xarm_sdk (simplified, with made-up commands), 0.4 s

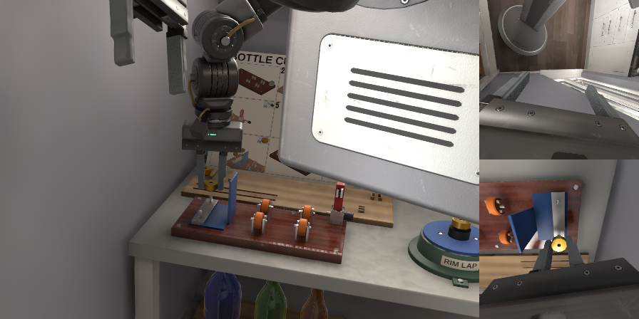R 562 -272 932, 0 0 -100, 81 59 0, 27. L 393 47 1222, -42 34 -84, -19 88 44, 110. Camera -72 497 1358, 56 -75 -35, -79 -61 5
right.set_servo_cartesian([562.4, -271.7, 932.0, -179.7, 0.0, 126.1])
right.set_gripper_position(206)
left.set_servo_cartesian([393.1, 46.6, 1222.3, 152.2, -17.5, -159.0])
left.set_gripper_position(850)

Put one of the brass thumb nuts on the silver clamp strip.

right.set_servo_cartesian([562.3, -272.4, 924.4, -179.9, 0.0, 126.3])
right.set_gripper_position(114)
left.set_servo_cartesian([392.6, 45.8, 1222.5, 152.2, -17.5, -158.9])
